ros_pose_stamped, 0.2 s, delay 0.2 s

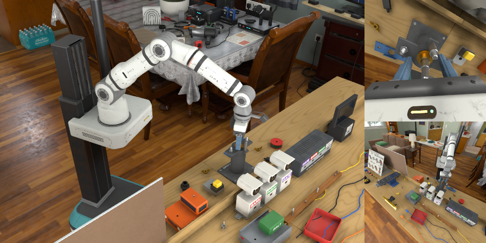R 701 0 160, -1 0 -100, 15 -99 0, 57. Base. Camera 1039 -1200 1127, -37 73 -57, 90 44 -1
pose: {position: {x: 0.7014, y: -0.0004, z: 0.1599}, orientation: {x: 0.997, y: 0.073, z: -0.004, w: 0.001}}
gripper: {position: 0.0575}
base: {forward: 0.0000, left: 0.0000, turn_left: 0.000}

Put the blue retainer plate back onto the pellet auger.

pose: {position: {x: 0.6991, y: 0.0072, z: 0.2282}, orientation: {x: 0.996, y: 0.090, z: -0.003, w: 0.002}}
